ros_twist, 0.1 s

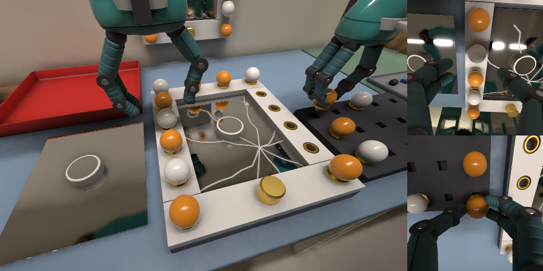R 422 -283 69, -1 3 -100, -11 99 3, 23, tips 0 -19 144, 12 21 146, -12 21 146. L 406 14 101, 0 0 -100, 10 -99 0, 64, tips 0 41 146, 12 -40 147, -12 -40 147. Base. Head -9 46. Camera 187 -13 241, 69 -11 -72, -16 -99 0

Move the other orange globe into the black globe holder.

right_twist: {linear: {x: 0.004, y: 0.002, z: -0.064}, angular: {x: 0.00, y: 0.00, z: 0.00}}
right_gripper: {position: 0.009}
right_thumb: {thumb_x: 0.000, thumb_y: 0.000, thumb_z: 0.000}
right_index: {index_x: 0.000, index_y: 0.000, index_z: 0.000}
right_middle: {middle_x: 0.000, middle_y: 0.000, middle_z: 0.000}
left_twist: {linear: {x: 0.000, y: 0.000, z: 0.000}, angular: {x: 0.00, y: 0.00, z: 0.00}}
left_gripper: {position: 0.064}
left_thumb: {thumb_x: 0.000, thumb_y: 0.000, thumb_z: 0.000}
left_index: {index_x: 0.000, index_y: 0.000, index_z: 0.000}
left_middle: {middle_x: 0.000, middle_y: 0.000, middle_z: 0.000}
cmd_vel: {linear: {x: 0.000, y: 0.000}, angular: {z: 0.00}}
head: {pan: 0.00, tilt: 0.00}
